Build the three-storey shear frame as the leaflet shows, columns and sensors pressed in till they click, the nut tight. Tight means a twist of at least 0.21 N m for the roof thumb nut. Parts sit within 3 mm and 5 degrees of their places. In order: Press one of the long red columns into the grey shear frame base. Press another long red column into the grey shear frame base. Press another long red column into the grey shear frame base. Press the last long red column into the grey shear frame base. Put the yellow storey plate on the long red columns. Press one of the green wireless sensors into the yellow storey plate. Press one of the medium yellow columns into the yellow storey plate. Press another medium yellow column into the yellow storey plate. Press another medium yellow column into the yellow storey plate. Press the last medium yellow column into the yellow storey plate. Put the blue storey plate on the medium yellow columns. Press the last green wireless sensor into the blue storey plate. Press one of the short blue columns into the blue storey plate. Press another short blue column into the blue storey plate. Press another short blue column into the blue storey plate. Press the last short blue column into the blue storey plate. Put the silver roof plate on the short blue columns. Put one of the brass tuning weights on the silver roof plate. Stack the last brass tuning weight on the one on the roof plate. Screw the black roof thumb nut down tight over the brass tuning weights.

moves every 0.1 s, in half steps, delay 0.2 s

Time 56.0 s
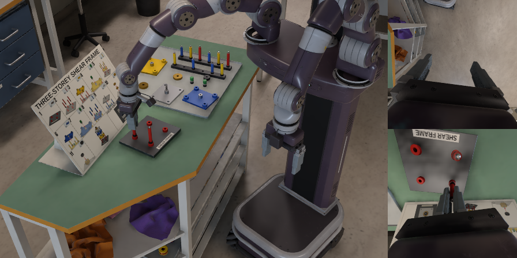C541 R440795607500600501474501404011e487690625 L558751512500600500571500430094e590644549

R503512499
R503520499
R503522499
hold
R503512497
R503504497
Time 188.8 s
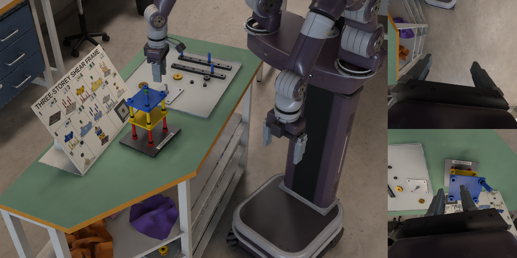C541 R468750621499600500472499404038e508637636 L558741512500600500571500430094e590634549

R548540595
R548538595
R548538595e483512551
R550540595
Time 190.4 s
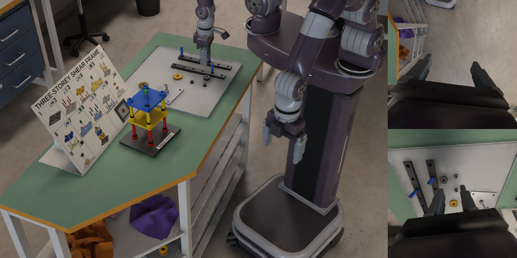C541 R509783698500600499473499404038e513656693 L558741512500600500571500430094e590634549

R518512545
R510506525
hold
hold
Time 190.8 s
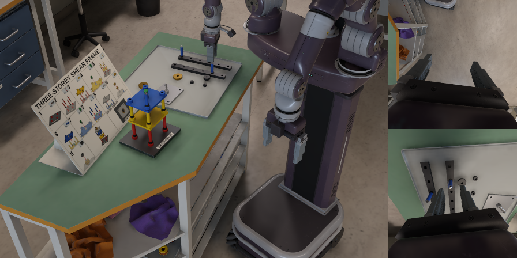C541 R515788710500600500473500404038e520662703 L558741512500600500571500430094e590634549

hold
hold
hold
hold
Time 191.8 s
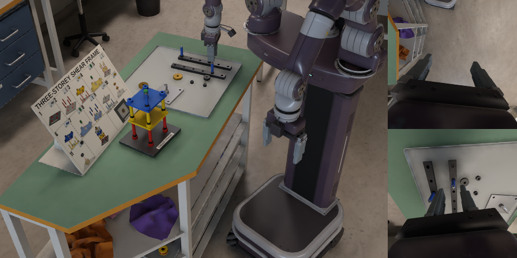C541 R515789711500600501473501404038e521662703 L558741512500600500571500430094e590634549

R501520496
R498542493
R500552496
R501548498
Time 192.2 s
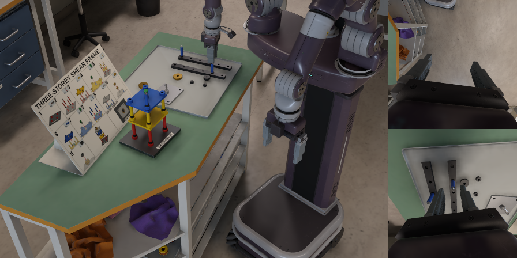C541 R515792711500600500473500404038e521664703 L558741512500600500571500430094e590634549

R503536499
R500522500
R502510501
hold
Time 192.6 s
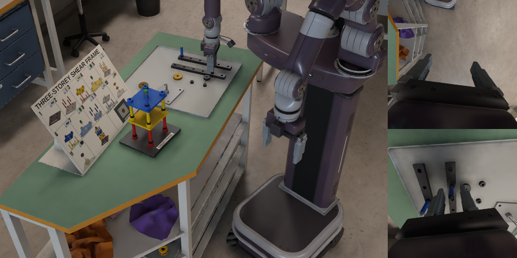C541 R515801710500600500473500404038e520674702 L558741512500600500571500430094e590634549

hold
R500498500500500500462
hold
R503498499
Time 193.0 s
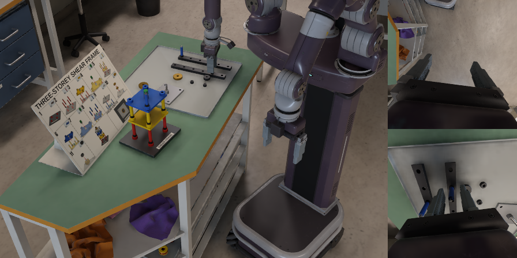C541 R515802710500600500473500404038e520676702 L558741512500600500571500430094e590634549

hold
hold
hold
R500472496
R494448487
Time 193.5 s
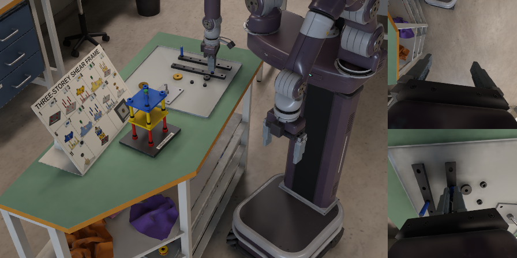C541 R515802710500600500473501404011e520676702 L558741512500600500571500430094e590634549

R475440459499500502500
R455444430
R444448415
R441450410
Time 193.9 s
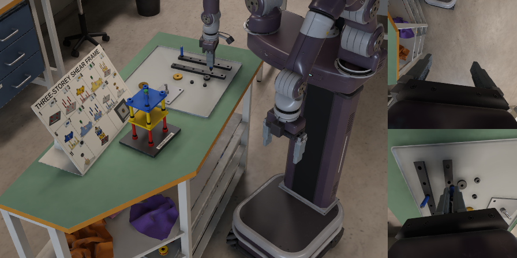C541 R512794707500600501473501404011e519667698 L558741512500600500571500430094e590634549

R442452408e436450442 Le500502500
R444452409e434450442 Le500504500
R446454410
R444452409497498501500
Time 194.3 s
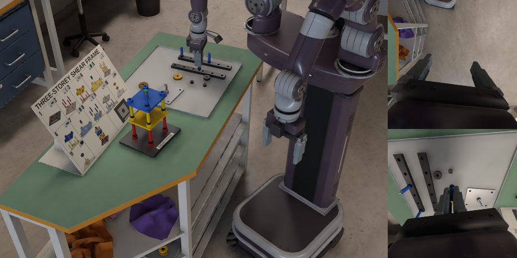C541 R499783690500600501472501404011e510657682 L558741512500600500571500430094e590634549

R445450407
R444450409
R443450411
R441448410
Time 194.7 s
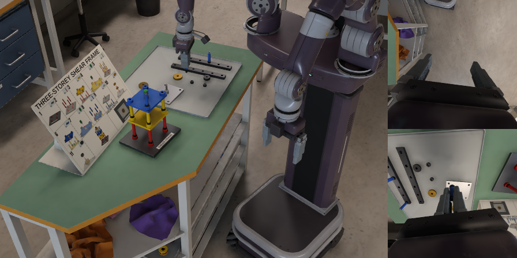C541 R487772672500600502473501404011e504647667 L558741512500600500571500430094e590634549

R443448413
R443448413
R441450412
R439452411
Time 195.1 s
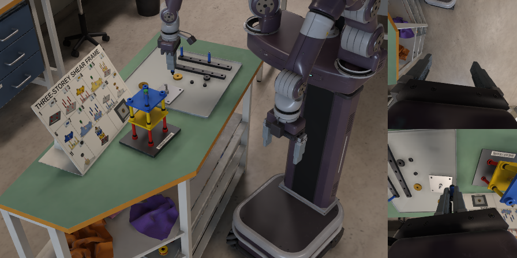C541 R474762654500600502473502404011e505642653 L558741512500600500571500430094e590634549

R438460409
R438470407
R437484404
R437492404
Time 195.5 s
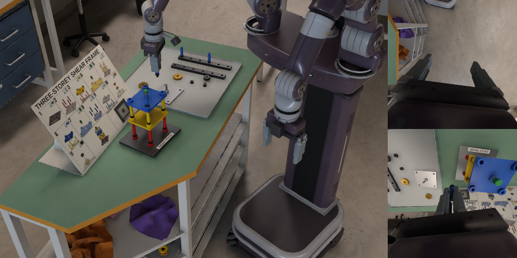C541 R460753636500600502473502404011e504641643 L558741512500600500571500430094e590634549

R439496411497498501500
R446496421
R459498438497500501500
R473498458
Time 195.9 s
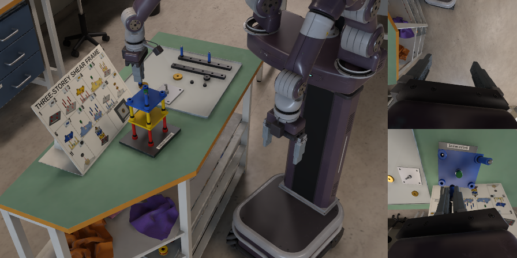C541 R446751617501600501474502404011e497649633 L558741512500600500571500430094e590634549

R487498478
hold
hold
hold
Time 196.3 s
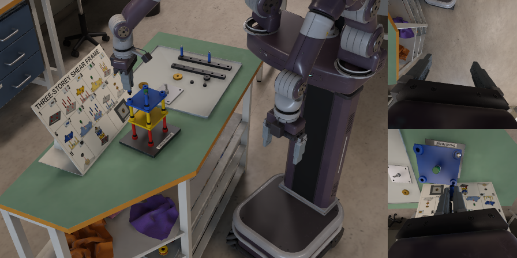C541 R439751608500600501474501404011e494655629 L558741512500600500571500430094e590634549

hold
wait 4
R504496501
hold
hold
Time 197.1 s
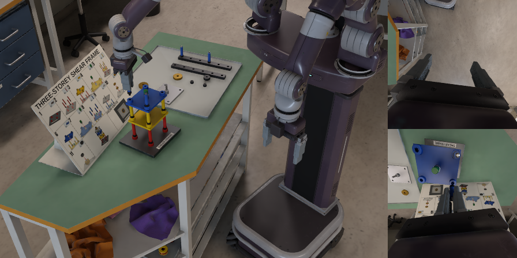C541 R439751607500600500474500404011e494656629 L558741512500600500571500430094e590634549

hold
R502510501
R502520501
R502522501
R502516501
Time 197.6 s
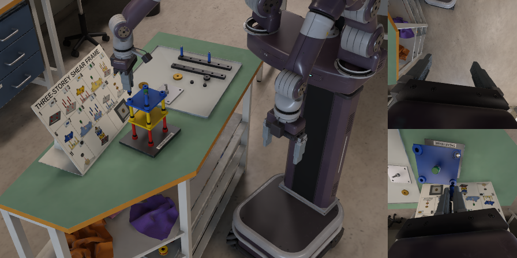C541 R440752607500600500474501404011e494656628 L558741512500600500571500430094e590634549

R502516501
R502514501
R504512501
hold
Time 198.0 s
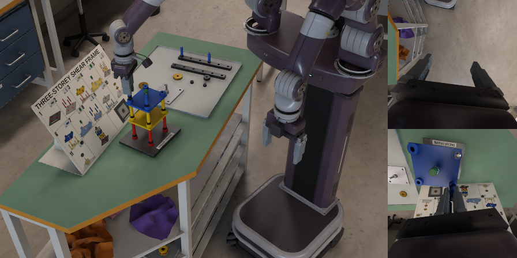C541 R439756607500600500474500404011e493658628 L558741512500600500571500430094e590634549

hold
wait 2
R504510501
R503520503
R503522503
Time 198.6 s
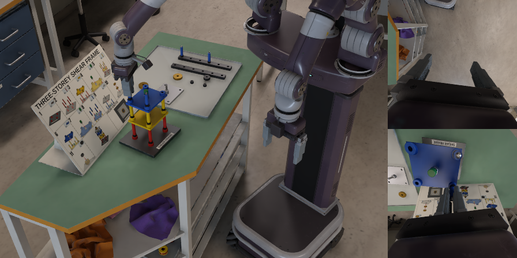C541 R439757607500600500474500404011e492659628 L558741512500600500571500430094e590634549

R503518503
R503512503
R503504503
R505496504
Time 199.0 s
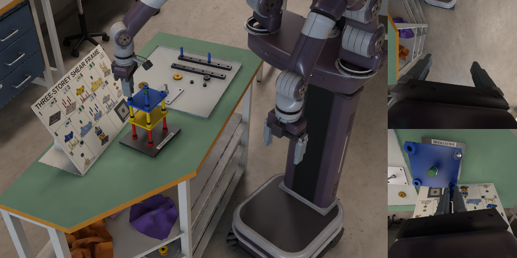C541 R439758607500600500474500404011e492660628 L559741512500600500571500430094e590634549

R503492503
R504490501
R504490501
hold
